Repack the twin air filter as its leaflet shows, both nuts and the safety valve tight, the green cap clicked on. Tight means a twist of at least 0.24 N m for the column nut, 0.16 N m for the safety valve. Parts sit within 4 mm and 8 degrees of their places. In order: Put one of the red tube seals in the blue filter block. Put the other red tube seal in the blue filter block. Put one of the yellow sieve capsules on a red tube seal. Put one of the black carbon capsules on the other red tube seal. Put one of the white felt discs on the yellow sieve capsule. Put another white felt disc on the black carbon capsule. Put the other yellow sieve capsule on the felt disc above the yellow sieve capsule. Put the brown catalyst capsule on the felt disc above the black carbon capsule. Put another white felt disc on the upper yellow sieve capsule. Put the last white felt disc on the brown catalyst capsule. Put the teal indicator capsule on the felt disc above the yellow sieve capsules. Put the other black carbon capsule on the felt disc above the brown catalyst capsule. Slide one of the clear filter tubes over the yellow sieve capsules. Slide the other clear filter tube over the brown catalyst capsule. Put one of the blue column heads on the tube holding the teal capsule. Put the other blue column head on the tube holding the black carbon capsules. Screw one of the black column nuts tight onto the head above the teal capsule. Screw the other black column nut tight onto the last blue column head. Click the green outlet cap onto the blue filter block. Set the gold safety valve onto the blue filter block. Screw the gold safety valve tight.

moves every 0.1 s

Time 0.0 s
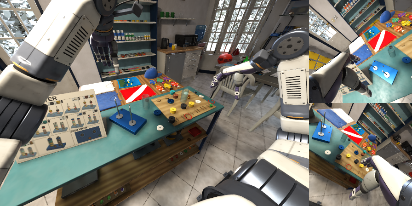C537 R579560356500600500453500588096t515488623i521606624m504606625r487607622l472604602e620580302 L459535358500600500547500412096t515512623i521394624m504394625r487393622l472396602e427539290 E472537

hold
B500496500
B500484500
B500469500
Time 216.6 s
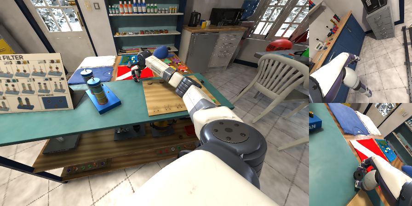C544 R466609430500600501434500575028t515525625i524569626m506568626r490540566l478539560e541578358 L358563117500600500564500577096t515512623i521394624m504394625r487393622l472396602e448547114 E457544

Rt501507498i499498499m500501499r500500498l501500498
Rt501513496i499495498m500498498r500500497l501500497
Ri499493498m500495498
Rt501512497i499491498m500493498r500500497l501500497
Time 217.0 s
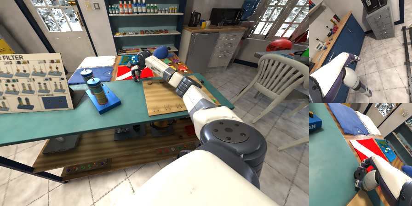C544 R466609430500600501434500575027t515527624i524570625m506569624r490540563l479539557e541578357 L358563117500600500564500577096t515512623i521394624m504394625r487393622l472396602e448547114 E457544

Rr500500497
Rt502512497m500494499l500500498
R500499500r500501497l500500498
R499490498t501508498i499494499m500497499l500501498
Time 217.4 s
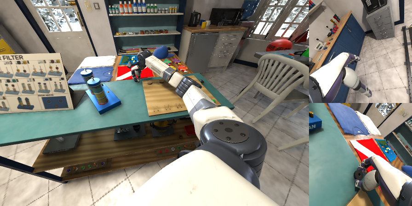C544 R466609430500600501434500575027t515526624i524569625m506568625r490540561l479539555e541578357 L358563117500600500564500577096t515512623i521394624m504394625r487393622l472396602e448547114 E457544

R496478494r500501497l501501498
R490468484500498500500l500501498
R484463473500497500500r500501498
R478463465500496500500
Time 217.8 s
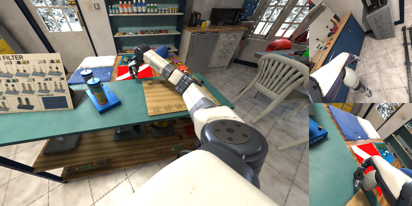C544 R463600425500600501433500574027t515526624i524569626m506568625r490541558l479540552e541575358 L358563117500600500564500577096t515512623i521394624m504394625r487393622l472396602e448547114 E457544

R476466461499495499500t501511498m500496499r500501499l500501499
R474468460499495499500t502512497i499493498r500501499e490489502
R474468459499496500500t502513497i499492498m500495498r500501499
R475468459500496500500
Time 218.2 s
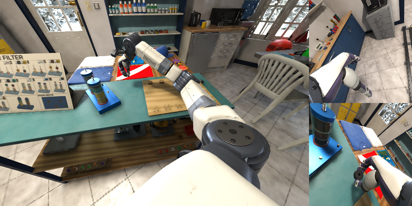C544 R452584407501600500428500570027t515526624i524569625m506568625r490542556l478541551e537571359 L359563117500600500564500577096t515512623i521394624m504394625r487393622l472396602e448547114 E457544

R475467459500495500500
R475468460499495500500
R474468459499496500500
R473470457500496499500
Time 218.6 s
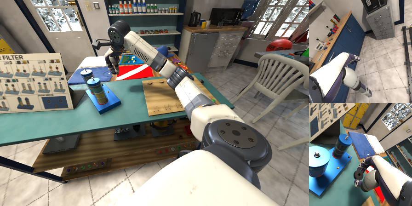C544 R442571391500600500424500565027t515526624i524569625m506567624r490543556l478541551e528566359 L358563117500600500564500577096t515512623i521394624m504394625r487393622l472396602e448547114 E457544

R472472456500496499500
R472477455499496500500e473485496
R472482455499496500500
R477490462
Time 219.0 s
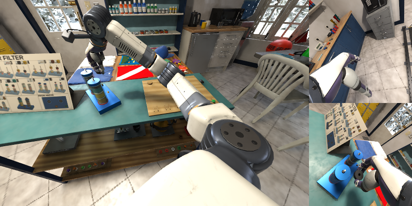C544 R432562374501600500421500561027t516526624i524569625m506567624r490543556l478541551e517561358 L358563117501600500564500577096t515512623i521394624m504394625r487393622l472396602e448547114 E457544

R481497470
R490501483
R496501494
hold
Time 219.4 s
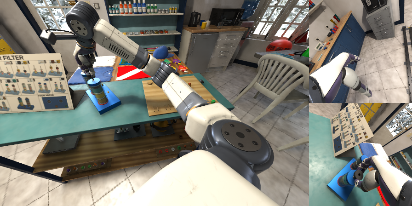C544 R425561364501600500420501560027t516526624i524569625m506567624r490543556l478541551e512560356 L359563117501600500564500577096t515512623i521394624m504394625r487393622l472396602e448547114 E457544

hold
hold
R500505500
R501510500499500501500
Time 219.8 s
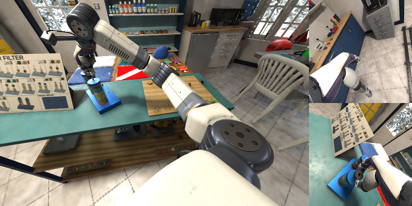C544 R425561364501600500420501560027t516526624i524569625m506567624r490543556l478541551e512560356 L359563117500600500564500577096t515512623i521394624m504394625r487393622l472396602e448547114 E457544

R501513500
R501510500
R500507499
hold
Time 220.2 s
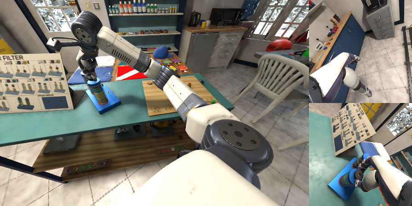C544 R425566364500600499420501560027t516526624i524569625m506568624r490543556l478541551e513564356 L358563117500600500564500577096t515512623i521394624m504394625r487393622l472396602e448547114 E457544

hold
R495500503501500500500t501509498i499494499m500496499
R488499505t500503500i500498500m500499500
R479499497t500501500i500502500m500502500
R475500487t501502499i500507500m500506500
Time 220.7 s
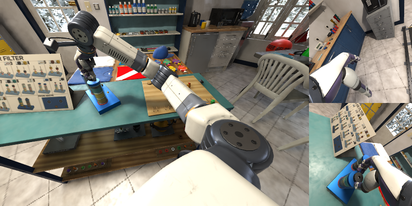C544 R423565365500600500420500560032t513518625i523566625m506566624r490543556l478541551e509563356 L358563117500600500564500577096t515512623i521394624m504394625r487393622l472396602e447547114 E457544

R492501478t503505499i500507500m500506500
R515501478
R527499497t500499500m500502501r500498503l501498502
R525499518t500498500m500501501r500498506l501498505
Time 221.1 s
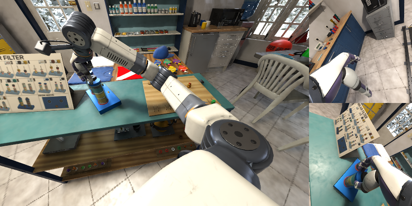C544 R424565358500600500420500560038t515521624i524574625m507575625r490542557l478541551e511564356 L358563117500600500564500577096t515512623i521394624m504394625r487393622l472396602e448547114 E457544

R525500529m499499500
R525502530m498492499r500500504l500500503e526500507
R508501527m499493499r500500502l500500502
R485500523i499492499m500499499
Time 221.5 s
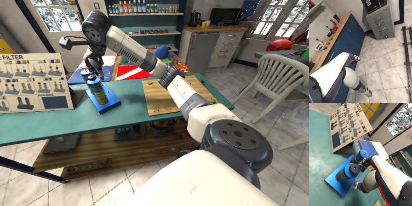C544 R431565369500600500420500560040t515520624i524576625m506573625r490541563l479539556e518564358 L358562117500600500564500577096t515512623i521394624m504394625r487393622l472396602e447547114 E457544

R473500502i500498500m500501500r500500502l500500502
R475501482
R476499473501500500500i500501500r500500502l500500502
R477499473
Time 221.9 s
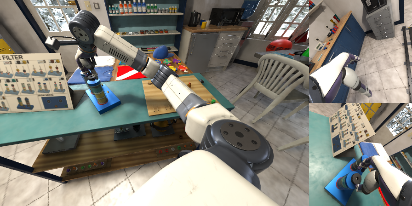C544 R421565365501600500420500560046t508512624i524574625m506574625r490541565l478539558e510562355 L358562117500600500564500577096t515512623i521394624m504394625r487393622l472396602e447547114 E457544

R493500473t508508500
R515501477t505508500
R527500498t501502500
R525500519t499500500
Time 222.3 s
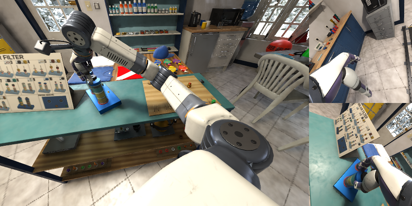C544 R424565358500600501420500560039t517521624i524574625m507576625r490541565l478539559e511564356 L358563117501600500564500577096t515512623i521394624m504394625r487393622l472396602e448547114 E457544

R524500528
R525501528t499499500m498492499e527499507
R508501527m499494499e510496503
R485500524i498492500m500499500
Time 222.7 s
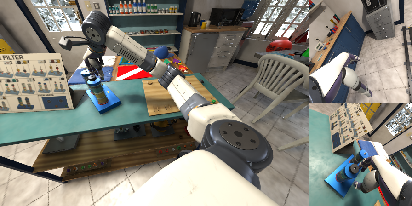C544 R432565367500600501420500560041t515520624i524578625m506574625r490541565l478539559e519564358 L359563117501600500564500577096t515512623i521394624m504394625r487393622l472396602e448547114 E457544

R473501503i500498500
R475501482r500500501
R477500473m500501500
R477499472
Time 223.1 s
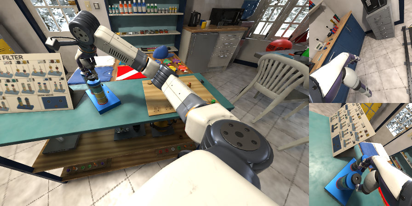C544 R421565365501600500420500560046t508512624i524574625m506574625r490541566l478539559e510562355 L358563117500600500564500577096t515512623i521394624m504394625r487393622l472396602e447547114 E457544

R493500473t508508500
R515501477t505508500
R527500498t501502500
R526499518t499500500
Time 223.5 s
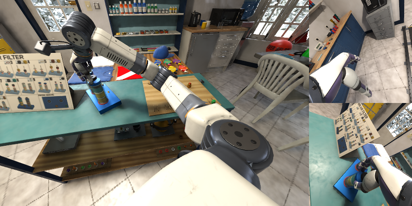C544 R424565358500600501420500560039t516521624i524574625m506576626r490541566l478539559e511564356 L358563117501600500564500577096t515512623i521394624m504394625r487393622l472396602e448547114 E457544

R525500528
R524501528t499499500m499492498
R507501528m500493499
R485500524i498492500m500499500
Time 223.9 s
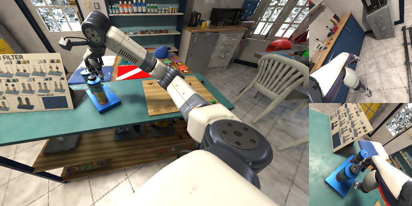C544 R431565367500600500420500560041t515520624i525578625m506574625r490541566l478539559e518565358 L359563117501600500564500577096t515512623i521394624m504394625r487393622l472396602e448547114 E457544

R474500503i499498500
R475501481e482495495
R476500472i500501500
R477499473
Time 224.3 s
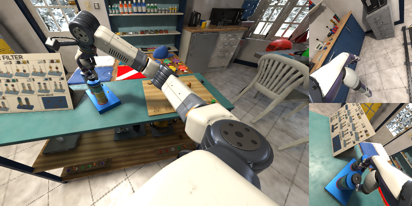C544 R421565365501600500420500560046t508512624i523574625m506574625r490541566l478539559e510562355 L358563117500600500564500577096t515512623i521394624m504394625r487393622l472396602e447547114 E457544

R493500473t508508500
R516501477t505508500
R527500498t501502500
R525499519
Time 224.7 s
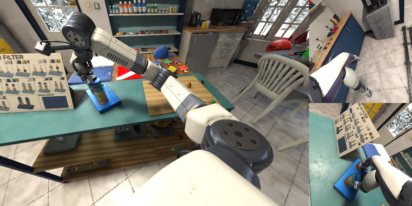C544 R424565358500600501420500560039t516521624i523574625m507576626r490541566l478539559e511564356 L358563117501600500564500577096t515512623i521394624m504394625r487393622l472396602e448547114 E457544

R524500529t499499500
R527501527t499499500m498492499
R522501517i499495500m499494499
Ri499491499m500499500
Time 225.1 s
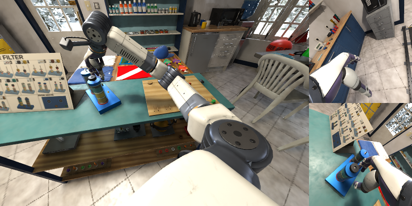C544 R433565367500600500420500560040t515520624i524577626m506574625r490541566l478539559e520565358 L358563117500600500564500577096t515512623i521394624m504394625r487393622l472396602e448547114 E457544

Ri500497500
hold
Ri500501500
Rm500501500
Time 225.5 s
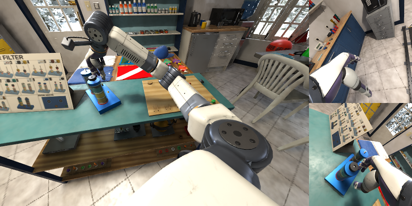C544 R433565367500600500420500560039t515520624i524573626m506574625r490541566l478539559e520565358 L359563117501600500564500577096t515512623i521394624m504394625r487393622l472396602e448547114 E457544

R499500502i500501500
R487500511
R475501517
R473501502
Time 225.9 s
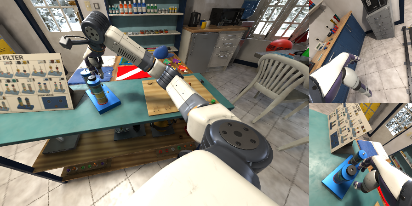C544 R430565370500600500420500560040t515519624i524574626m506575625r490541566l478539559e516564357 L358563117500600500564500577096t515512623i521394624m504394625r487393622l472396602e447547114 E457544

R477500482
R477499473500500501500e481496494
R476499472
R493500472t507507500
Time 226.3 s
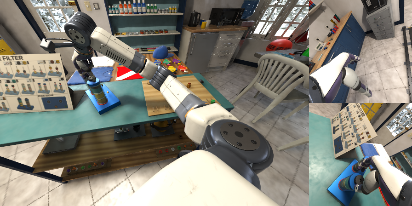C544 R420566364500600500420500560047t510512624i524574626m506575625r490541566l478539559e507563355 L358563117500600500564500577096t515512623i521394624m504394625r487393622l472396602e447547114 E457544

R516502477t505508500
R527501498t501502500
R525499519
R525500528t499499500
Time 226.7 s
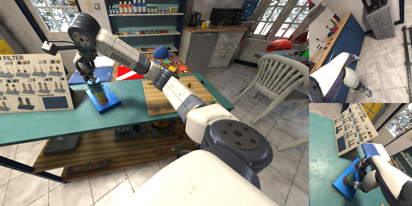C544 R426566360499600500420499560043t516520625i524574626m507582627r490541566l478539559e513565357 L359563117500600500564500577096t515512623i521394624m504394625r487393622l472396602e448547114 E457544

R525501528t499499500m499491498
R508501527m500493499
R485500523i499491499m500499500
R473500503i500498500
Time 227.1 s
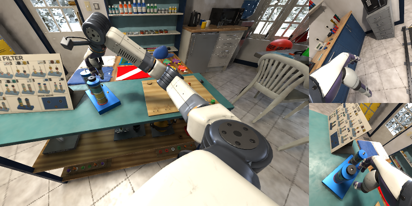C544 R428566371500600500420500560039t515519625i524574625m506573625r490541566l478539559e516565357 L358563117500600500564500577096t515512623i521394624m504394625r487393622l472396602e447547114 E457544

R474500482
R476500473i500501500m500501500
R477499472e479496493
R494500472t508508500e494499498
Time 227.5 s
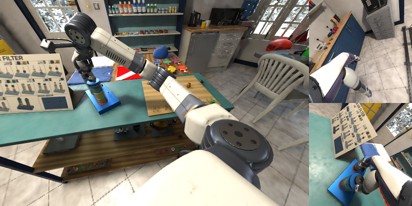C544 R419566363500600500420500560045t512514625i524574625m506574625r490541566l478539559e507563354 L358563117500600500564500577096t515512623i521394624m504394625r487393622l472396602e447547114 E457544

R516500477t505508499e512503504
R527501498t501502500
R525500519
R524500529t499499500
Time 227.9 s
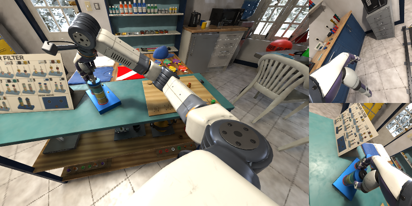C544 R426566360499600500420499560043t516520624i524574625m508582626r490541566l478539559e514565357 L359563117500600500564500577096t515512623i521394624m504394625r487393622l472396602e448547114 E457544

R525501528t499499500m498491499
R508501528m499493499
R485500523i498491499m500499499
R473500503i499498500m500501500
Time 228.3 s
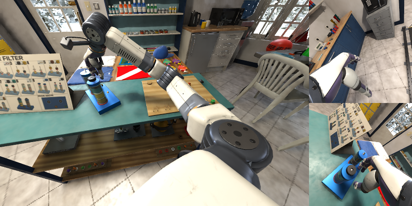C544 R428566371500600500420500560039t515519624i524574625m506573625r490541566l478539559e515565357 L358563117500600500564500577096t515512623i521394624m504394625r487393622l472396602e447547114 E457544

R475501481
R476500473i500501500
R477499473
R494500473t508508500
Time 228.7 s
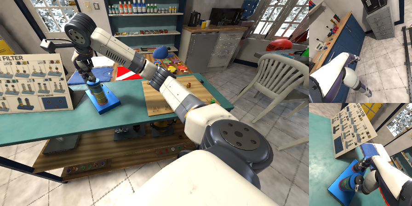C544 R419566363500600500420500560045t512514625i523574625m506574625r490541566l478539559e507564354 L358563117500600500564500577096t515512623i521394624m504394625r487393622l472396602e447547114 E457544

R516501477t505508500e512504504
R527500498500500500500t501502500e524503508
R525499519t499500500
R525500529
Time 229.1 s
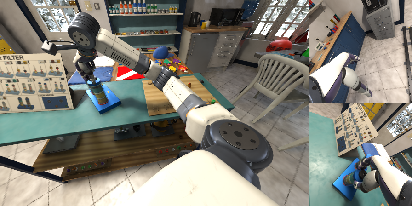C544 R426566360499600500420499559043t516520624i523574625m507582627r490541566l478539559e514564357 L359563117500600500564500577096t515512623i521394624m504394625r487393622l472396602e448547114 E457544

R525501528t499499500m499492498
R508501527m500494499
R485501523i499492500m500499500
R473500503i500498500
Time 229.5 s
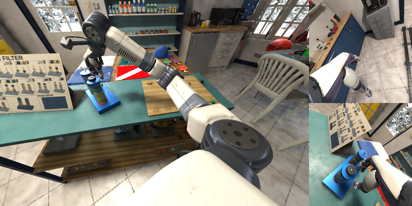C544 R428566371500600500420500560039t515519624i523574625m506573625r490541566l478539559e516564357 L358562117500600500564500577096t515512623i521394624m504394625r487393622l472396602e447547114 E457544

R475501481
R476500473i500501500
R477499473
R493500473t508507500
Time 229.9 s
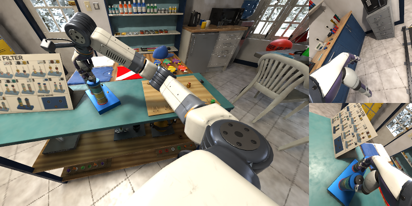C544 R419566363500600500420500560045t512514625i523574625m506574625r490541566l478539559e507563355 L358562117500600500564500577096t515512623i521394624m504394625r487393622l472396602e447547114 E457544

R515501477t505508499
R527501497t501502500
R526499518t499500500
R525501529
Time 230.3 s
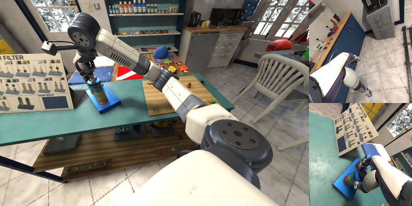C544 R426566360499600500419499559043t516520624i523574625m508582627r490541566l478539559e513566356 L359563117500600500564500577096t515512623i521394624m504394625r487393622l472396602e448547114 E457544

R528501528m498492498e527500507
R523501519i498494499m499492498e521499505
Ri499491499m500498500
Rm500500501
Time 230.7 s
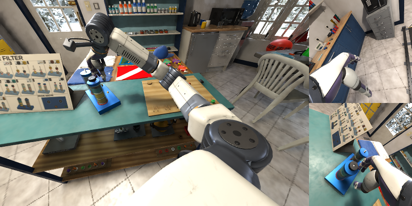C544 R433566367500600500420500560039t515520624i523574625m506573625r490541566l478539559e520566358 L358563117500600500564500577096t515512623i521394624m504394625r487393622l472396602e447547114 E457544

Ri500500501
Ri500501500m500501500
Ri500501500
hold
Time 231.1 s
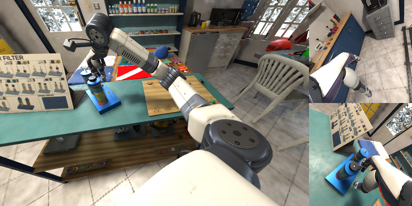C544 R433567367500600500420500560039t515520624i524574625m506574625r490541566l478539559e521566358 L358563117500600500564500577096t515512623i521394624m504394625r487393622l472396602e448547114 E457544

R501499500
hold
hold
hold
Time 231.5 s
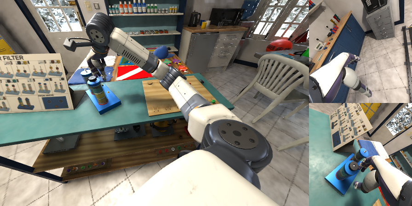C544 R434566367500600500420500560039t515520624i524574625m506574625r490541566l478539559e521566358 L358563117500600500564500577096t515512623i521394624m504394625r487393622l472396602e448547114 E457544

R485501511
R472501518
R469501503
R476500482
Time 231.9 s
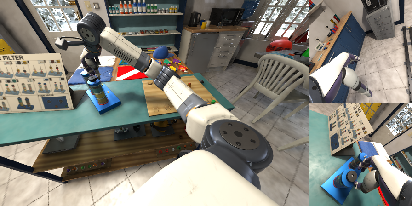C544 R426567371500600499420501560039t515520624i524574625m506574625r490541566l478539559e514564356 L359563117501600500564500577096t515512623i521394624m504394625r487393622l472396602e448547114 E457544

R477499473
R476499471
R493500469t512501501
R514501473t515506501
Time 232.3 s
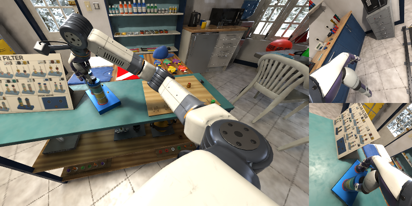C544 R419567360500600500420500559043t512516624i524574625m506574625r490541566l478539559e507564354 L359563117500600500564500577096t515512623i521394624m504394625r487393622l472396602e448547114 E457544

R525500497t506504500
R525500519t499501500
R525500529
R526501528m498493499e527501507
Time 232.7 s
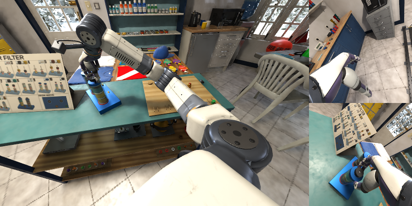C544 R430567364500600500420500559044t516520624i525581626m506577626r490541566l478539559e516566357 L359563117501600500564500577096t515512623i521394624m504394625r487393622l472396602e448547114 E457544

R514500524m499493499e514497504
R496500515i498492500m500498500
R481500497i500497500m500501500
R477500482500499500500i500499500
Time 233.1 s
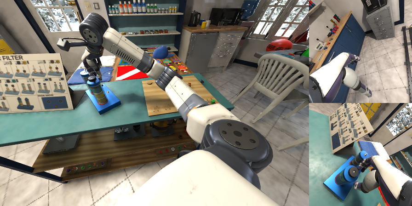C544 R427567367500600500420500560039t515519624i524573625m506574625r490541566l478539559e516565357 L359563117500600500564500577096t515512623i521394624m504394625r487393622l472396602e448547114 E457544

R485499484500493500500i500501500
R496499494500486500500i500501500
R501500500500482500500
R501501501500482501500
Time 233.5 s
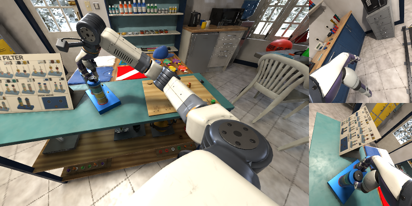C544 R425566364500600500411500546040t515519624i524574625m506575625r490541566l478539559e514565356 L358563117500600500564500577096t515512623i521394624m504394625r487393622l472396602e448547114 E457544

R499500500500482500500
R500500500500482500500
R500499499500482500500
R500500500500482500500
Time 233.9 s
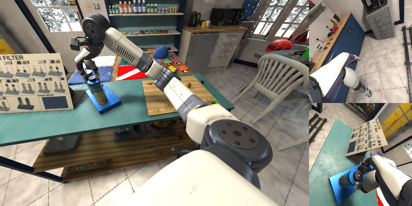C544 R425566364500600500402500519040t515519624i524574625m506575625r490541566l478539559e514566357 L358563117500600500564500577096t515512623i521394624m504394625r487393622l472396602e448547114 E457544

R500500500500481500500
R500500500500481501500
R500500500500482500500
R500501500500483500500
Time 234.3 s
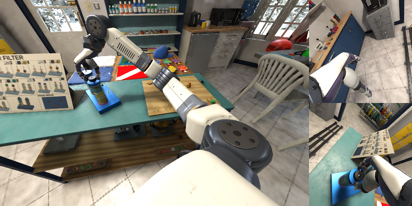C544 R425566364500600500400500492040t515519624i524574625m506575625r490541566l478539559e513566356 L358563117500600500564500577096t515512623i521394624m504394625r487393622l472396602e448547114 E457544

R500500500500489500500
hold
hold
hold
R500500499t500505500i500495500m500495500
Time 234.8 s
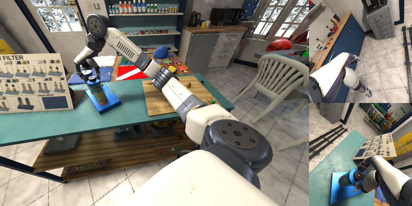C544 R425566364500600500401500486039t515520624i524574625m506575625r490541566l478539559e512566356 L358563117500600500564500577096t515512623i521394624m504394625r487393622l472396602e448547114 E457544

R500500499499501500500
R500500499t500505500i500495500m500495500
R500500500500501500500t499500500i500495500m500495500
R499500500500506500500t500499500i500495500m500495500
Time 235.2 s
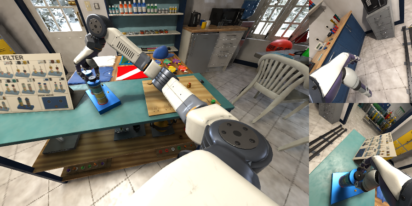C544 R425566364500600500401500487030t515523625i524568626m506568626r490541566l478539559e512566356 L358563117500600500564500577096t515512623i521394624m504394625r487393622l472396602e448547114 E457544

R499500500500513500500i500499500m500495500
R500500500500517500500t501515497i499494498m500496498r500500499l501500499
R501500500500517500500t503529491i498489496m500491495r500500497l501500497
R501500500500517500500t504537486i498484494m500485493
